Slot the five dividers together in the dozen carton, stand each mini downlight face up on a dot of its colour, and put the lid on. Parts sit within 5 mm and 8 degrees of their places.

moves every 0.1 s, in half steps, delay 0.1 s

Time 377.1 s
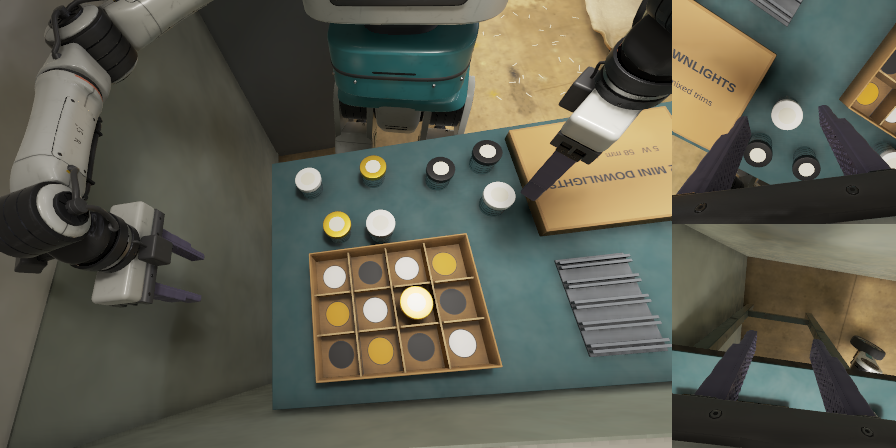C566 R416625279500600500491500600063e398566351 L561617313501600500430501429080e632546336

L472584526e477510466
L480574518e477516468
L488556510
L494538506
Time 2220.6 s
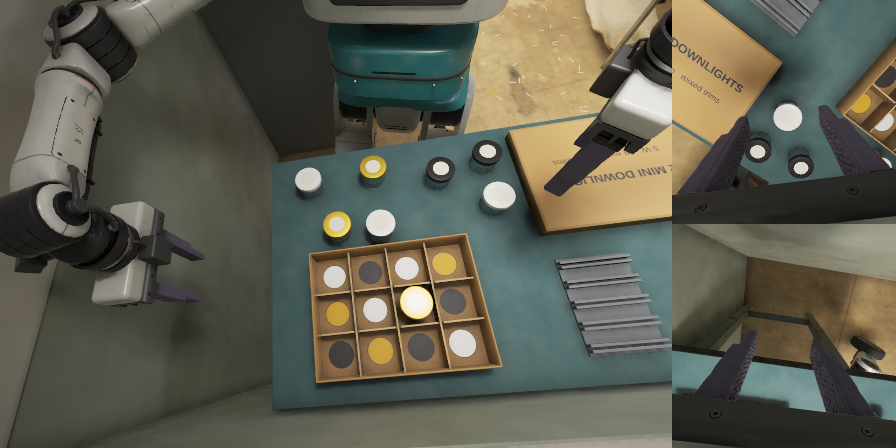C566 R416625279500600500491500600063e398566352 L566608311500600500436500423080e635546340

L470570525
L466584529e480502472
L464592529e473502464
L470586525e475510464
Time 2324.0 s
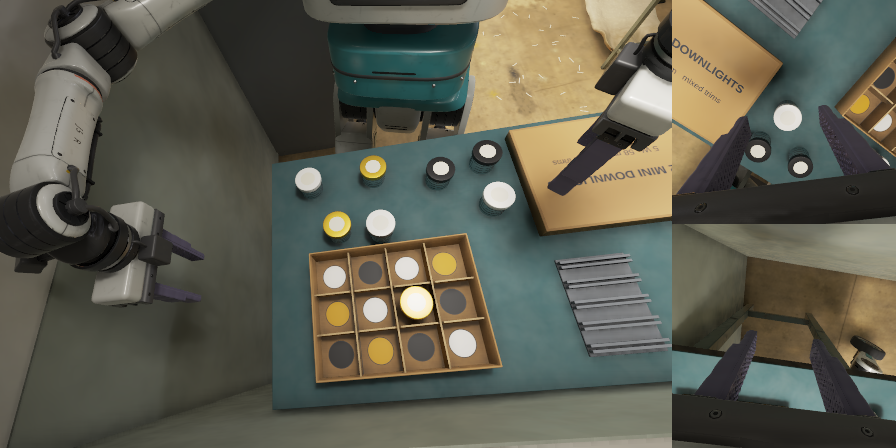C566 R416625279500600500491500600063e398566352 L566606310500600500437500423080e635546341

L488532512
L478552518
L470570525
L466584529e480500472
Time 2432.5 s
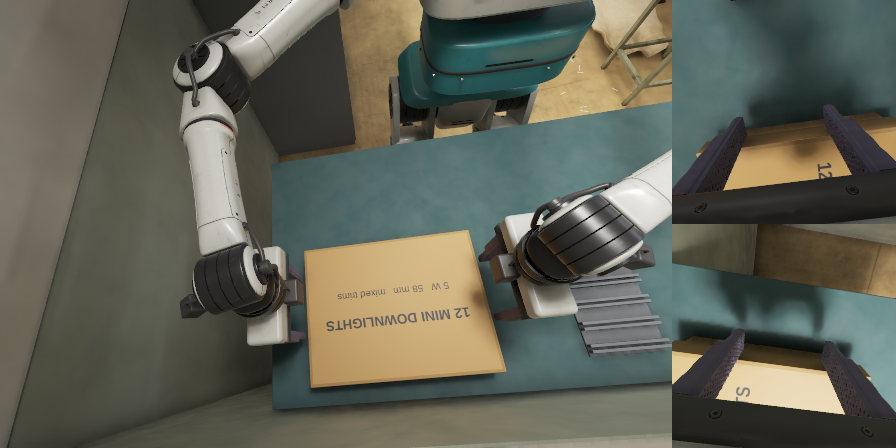C566 R457643267500600500491500600091e440577340 L545643275500600500508500400090e608575317

R500420500e500466498 L502422500
R500426502e502472496 L500426502
R500444500 L500442500
R500462500 L500462500
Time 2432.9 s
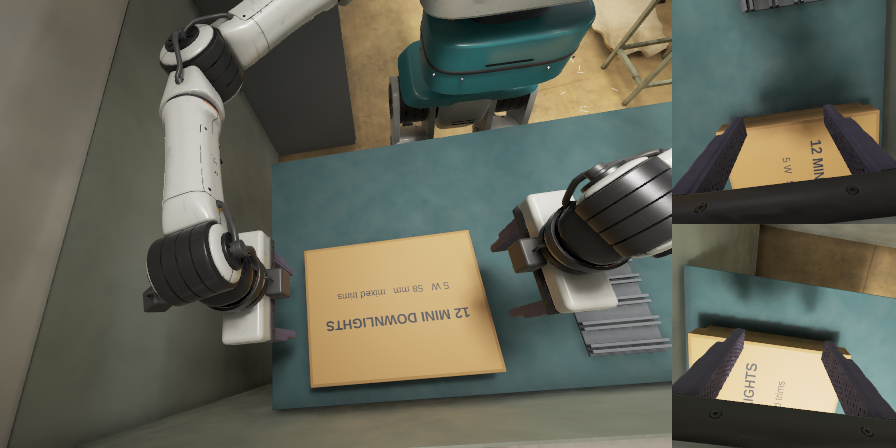C566 R457626268500600500491500600091e440570340 L546627275500600500509500400090e608567317

R502482500 L500482500
hold
hold
hold
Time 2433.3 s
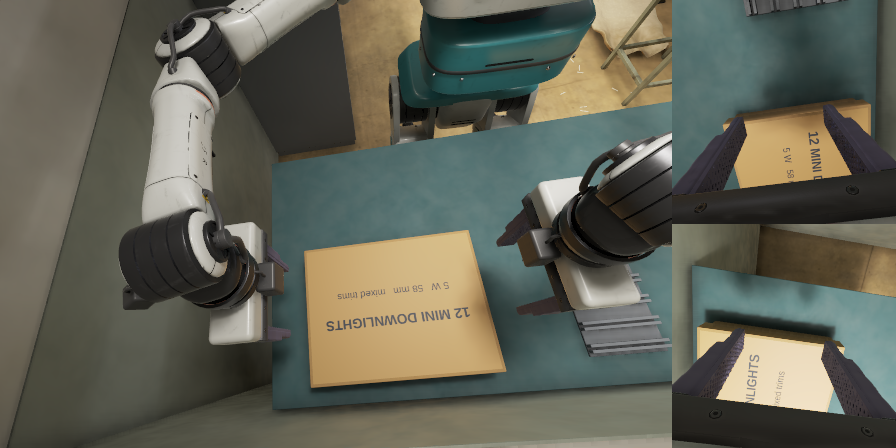C566 R457621267500600500491500600091e440568339 L546621275500600500509500400090e607564317

hold
hold
hold
hold
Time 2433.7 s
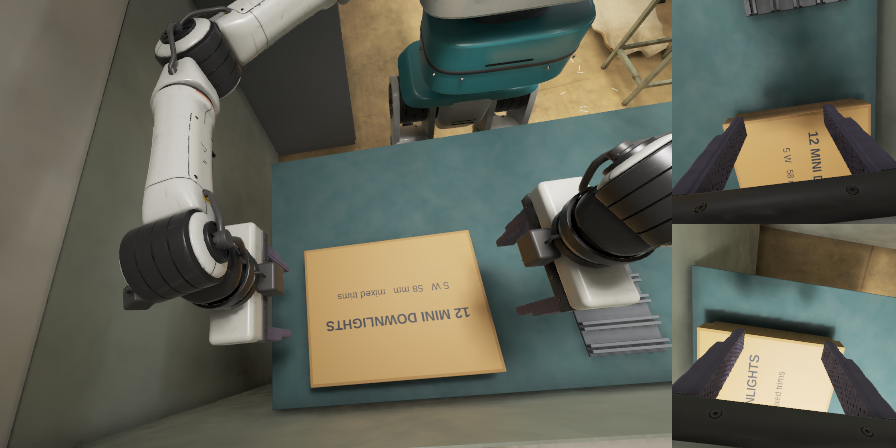C566 R457621267500600500491500600091e440568339 L546621275500600500509500400090e607564317

hold
hold
hold
hold
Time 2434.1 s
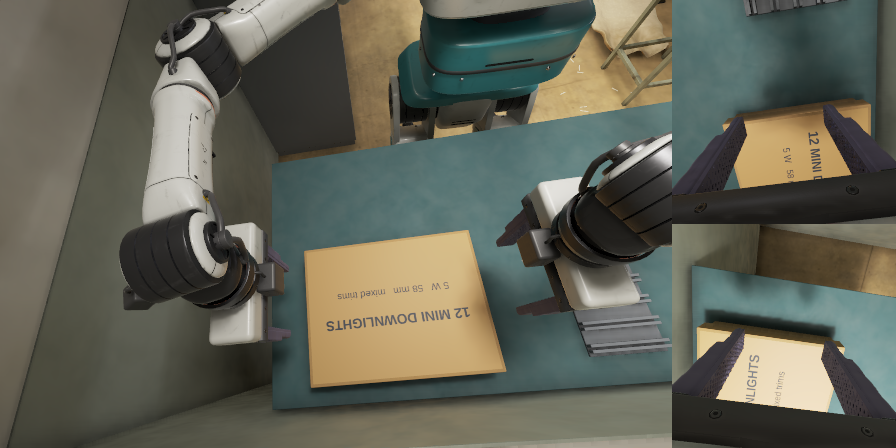C566 R457621267500600500491500600091e440568339 L546621275500600500509500400090e607564317

done
